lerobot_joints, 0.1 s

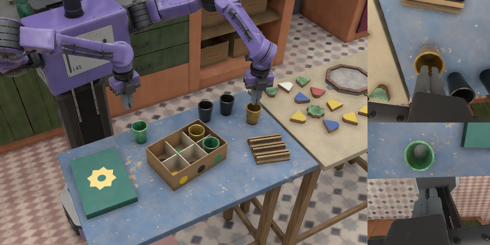R joints 134 11 65 117 107 73 -114, 331 24 138, 0 0 -100, 0 -100 0, 5. L joints 122 58 46 79 -42 -94 13, 554 430 106, -1 0 -100, -48 -88 1, 4. Torso joints 741. Base. Camera 1286 -414 1010, -60 42 -68, 59 81 -1
{"right_j1.pos": 134.4, "right_j2.pos": 11.0, "right_j3.pos": 64.5, "right_j4.pos": 116.8, "right_j5.pos": 106.7, "right_j6.pos": 72.6, "right_j7.pos": -114.1, "right_grip.pos": 5, "left_j1.pos": 122.3, "left_j2.pos": 57.5, "left_j3.pos": 46.3, "left_j4.pos": 79.3, "left_j5.pos": -41.8, "left_j6.pos": -94.1, "left_j7.pos": 12.9, "left_grip.pos": 5, "t1.pos": 741.2, "forward.pos": 0.0, "left.pos": 0.0, "turn_left.pos": 0.0}

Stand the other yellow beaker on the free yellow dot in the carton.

{"right_j1.pos": 133.1, "right_j2.pos": 10.3, "right_j3.pos": 62.9, "right_j4.pos": 118.3, "right_j5.pos": 105.3, "right_j6.pos": 69.3, "right_j7.pos": -111.3, "right_grip.pos": 8, "left_j1.pos": 122.4, "left_j2.pos": 57.5, "left_j3.pos": 46.4, "left_j4.pos": 79.4, "left_j5.pos": -41.9, "left_j6.pos": -94.0, "left_j7.pos": 13.1, "left_grip.pos": 8, "t1.pos": 740.6, "forward.pos": 0.1, "left.pos": 0.0, "turn_left.pos": 0.0}
